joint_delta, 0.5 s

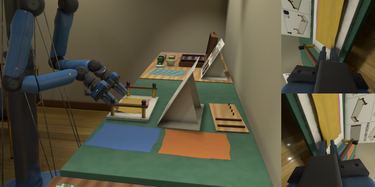R joints -35 -23 123 -30 -60 -50, 426 -95 851, 76 0 -65, 65 0 76, 16. L joints -26 -26 124 -25 -55 -57, 426 129 851, 77 0 -64, -64 0 -77, 16. Torso joints 663. Base. Camera 826 -1668 1338, -16 95 -26, 98 17 2

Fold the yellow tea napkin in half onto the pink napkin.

R514536615576315400500 L510535619571302413500 B500500500
